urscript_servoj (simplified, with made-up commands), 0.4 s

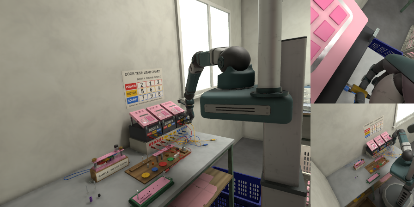R joints 48 77 61 37 63, 499 -434 106, 25 52 -82, -25 -78 -57, 0, tips 19 36 106, 20 56 108, 7 45 62. Torso joints 841. Camera -76 733 527, 58 -79 -18, -81 -57 -10
servoj([0.8389, 1.3516, 1.0685, 0.6502, 1.0928])
rq_move(255)
set_thumb([0.019, 0.036, 0.106])
set_index([0.020, 0.056, 0.108])
set_middle([0.007, 0.045, 0.062])
set_torso([0.841])

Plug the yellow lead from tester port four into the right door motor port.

servoj([0.8343, 1.3795, 1.0026, 0.7126, 1.1062])
set_thumb([0.020, 0.045, 0.101])
set_index([0.021, 0.048, 0.104])
set_middle([0.007, 0.045, 0.063])
